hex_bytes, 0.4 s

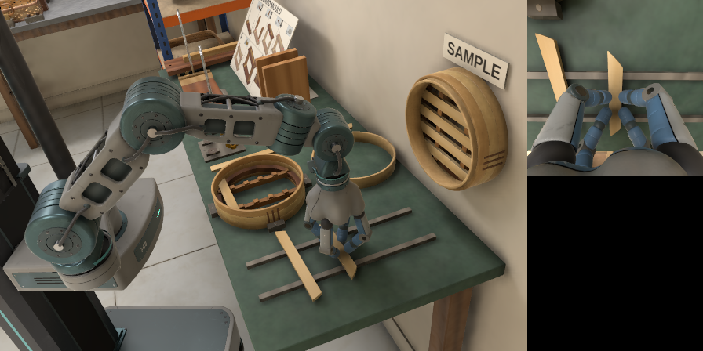R 50 689 669, 0 100 0, 89 -1 -45, 22, tips 0 -21 156, 21 0 155, 0 21 156, -21 0 156. Base. Camera 720, -9 59 80, 99 15 0

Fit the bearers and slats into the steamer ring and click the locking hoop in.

8027F26AE800800800F3B800800800800800800800800800800800800800800800
